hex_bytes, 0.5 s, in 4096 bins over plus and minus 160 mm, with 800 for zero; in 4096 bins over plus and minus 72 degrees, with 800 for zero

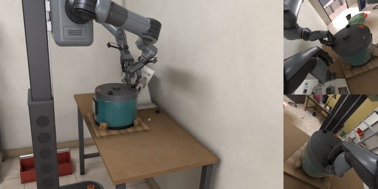R -30 447 1464, 1 100 1, -95 1 -31, 16, tips 15 29 123, 25 62 124, 6 61 124, -13 40 60. L -87 410 1634, 0 100 0, -52 0 85, 29, tips 17 -24 123, 26 -70 125, 6 -69 124, -13 -40 67. Base. Camera 682, 1 33 94, 100 -5 0

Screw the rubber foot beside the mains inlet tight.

7F981A80180B80DE2EFAC8107C98287FF81E80D80081780E7FF80D7F4800800800800800800B21800800800800800800800800800800800800800800800
